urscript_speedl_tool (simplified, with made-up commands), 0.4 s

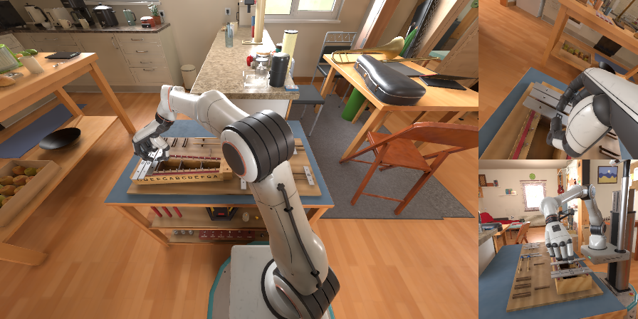R -357 518 457, 0 98 -18, -100 1 5, 6, tips 25 47 155, 26 84 156, 9 64 89, -14 60 80, -31 59 73. Base. Head 0 48. Camera 1348, 0 74 67, 100 0 0

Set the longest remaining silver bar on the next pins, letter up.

speedl(in_tool([-0.002, 0.007, 0.004, 0.01, -0.01, -0.01]), a=5)
rq_move(255)
set_thumb([0.000, 0.000, 0.000])
set_index([0.000, 0.000, 0.000])
set_middle([0.000, 0.000, 0.000])
set_ring([0.000, 0.000, 0.000])
set_little([0.000, 0.000, 0.000])
set_base([0.000, 0.000, 0.000])
set_head([0.00, 0.00])
